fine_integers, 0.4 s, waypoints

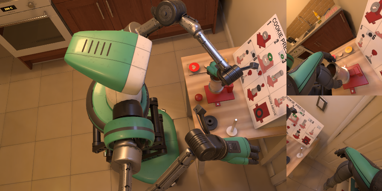R 410 -342 380, 0 0 -100, 100 0 0, 96, tips 15 -12 123, 21 106 124, 4 106 125, -13 107 122, -28 104 102. L 474 44 161, 0 1 -100, 19 -98 -1, 64, tips 15 -7 125, 24 -87 126, 6 -86 125, -10 -40 66, -21 -39 59. Base. Camera 265 -529 1224, -12 45 -88, 98 -9 -18
41016,-34194,37975,22198,22221,-21,9600,1493,-1202,12307,2112,10564,12424,394,10633,12533,-1256,10668,12163,-2816,10435,10223,47406,4381,16077,-31224,-2946,-38,6438,1521,-713,12454,2359,-8680,12571,611,-8623,12505,-995,-4039,6614,-2103,-3871,5940,0,0,0

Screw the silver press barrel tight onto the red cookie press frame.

41018,-34215,38080,22220,22229,-4,9600,1492,-1200,12307,2112,10562,12425,393,10631,12533,-1256,10666,12164,-2816,10434,10224,47307,4786,16067,-30149,-8614,-105,4892,1530,-1430,12458,2358,-7670,12571,609,-7788,12512,-997,-4049,6575,-2095,-3856,5915,-5,26,1
